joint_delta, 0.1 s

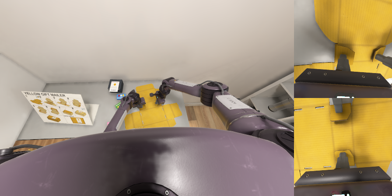R joints 54 19 -97 49 -50 -2 17, 487 -120 28, -4 21 -98, 98 18 0, 0. L joints 10 -6 -15 61 -20 -65 45, 462 20 28, 4 -21 -98, 18 -96 22, 0. Torso joints 911. Base. Camera 120 -5 842, 46 -3 -89, -7 -100 0

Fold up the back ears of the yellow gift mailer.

R536544488590473464547501 L478509496580496431513500 B500500500
